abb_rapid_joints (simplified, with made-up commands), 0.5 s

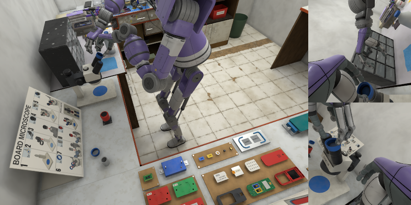R joints 60 79 -73 120 41 -17 31, 439 -221 972, 28 19 -94, 77 54 34, 53, tips 15 13 125, 24 80 126, 6 81 125, -10 40 66. L joints 41 13 -63 130 -11 -78 8, 393 -91 1031, 62 4 -78, -49 80 -35, 30, tips 15 -24 124, 24 -69 125, 7 -69 125, -10 -41 66. Torso joints 508. Base. Camera 317 830 1584, -13 -63 -77, -95 29 -8
T_ROB_R: MoveAbsJ [59.8,78.7,-73.0,120.1,41.2,-16.5,31.2], v10, fine, tool0;
T_ROB_R: g_MoveTo 52.7;
T_ROB_R: Set_thumb [15.0,12.7,124.6];
T_ROB_R: Set_index [23.6,80.4,125.9];
T_ROB_R: Set_middle [6.0,80.5,125.4];
T_ROB_R: Set_ring [-10.0,40.3,66.1];
T_ROB_L: MoveAbsJ [41.2,13.3,-62.8,129.8,-11.1,-77.9,7.8], v10, fine, tool0;
T_ROB_L: g_MoveTo 29.7;
T_ROB_L: Set_thumb [15.4,-24.0,124.3];
T_ROB_L: Set_index [23.7,-68.5,125.4];
T_ROB_L: Set_middle [6.6,-68.9,125.1];
T_ROB_L: Set_ring [-9.8,-40.5,66.1];
Set_torso [507.8];
Set_base [0.0,0.0,0.0];

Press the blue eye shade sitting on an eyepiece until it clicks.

T_ROB_R: MoveAbsJ [60.3,78.3,-73.4,119.6,42.1,-16.6,30.4], v10, fine, tool0;
T_ROB_R: g_MoveTo 53.1;
T_ROB_R: Set_thumb [14.9,12.9,124.7];
T_ROB_R: Set_index [23.6,81.0,125.8];
T_ROB_R: Set_middle [6.0,80.6,125.4];
T_ROB_R: Set_ring [-10.0,39.7,65.3];
T_ROB_L: MoveAbsJ [41.0,14.5,-62.3,126.4,-11.1,-73.2,8.5], v30, fine, tool0;
T_ROB_L: g_MoveTo 26.5;
T_ROB_L: Set_thumb [14.6,-25.4,124.2];
T_ROB_L: Set_index [24.2,-68.5,125.4];
T_ROB_L: Set_middle [6.3,-68.5,125.3];
T_ROB_L: Set_ring [-9.8,-40.4,66.5];
Set_base [-0.1,0.1,0.0];
